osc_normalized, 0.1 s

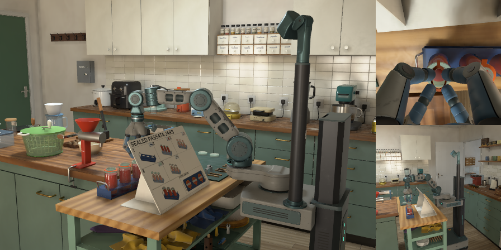R 654 189 140, 0 0 -100, 76 65 0, 23, tips 0 -20 156, 21 0 156, 0 21 156, -20 0 156. Base. Camera -393 1576 578, 49 -86 -17, -87 -49 1

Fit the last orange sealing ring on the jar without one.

[-0.003, -0.005, -0.007, 0.000, 0.000, 0.000, 0.91, 0.000, 0.000, 0.000, 0.000, 0.000, 0.000, 0.000, 0.000, 0.000, 0.000, 0.000, 0.000, 0.000, 0.000, 0.000]
